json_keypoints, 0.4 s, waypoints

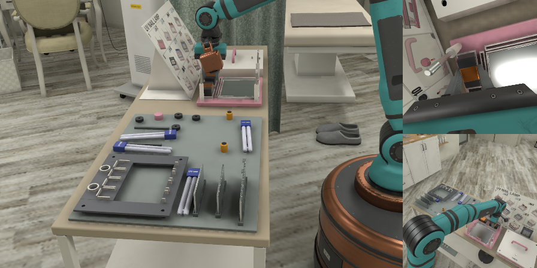R 728 123 47, 3 -1 -100, -91 -41 -3, 36. Camera -35 1363 610, 48 -73 -48, -85 -53 -5
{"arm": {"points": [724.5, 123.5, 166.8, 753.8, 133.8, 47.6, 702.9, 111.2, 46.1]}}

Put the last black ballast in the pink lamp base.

{"arm": {"points": [728.3, 123.0, 165.6, 738.3, 126.3, 45.6, 720.1, 118.2, 45.5]}}
